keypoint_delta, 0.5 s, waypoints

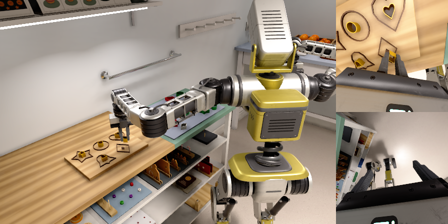R 594 520 1258, 0 100 0, 100 0 3, 110. L -214 653 1000, 0 100 1, 97 0 25, 18. Base. Camera 722, -1 47 88, 100 3 0

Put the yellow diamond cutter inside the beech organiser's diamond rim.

R500500500 L488521492494500496504500502 B500500500
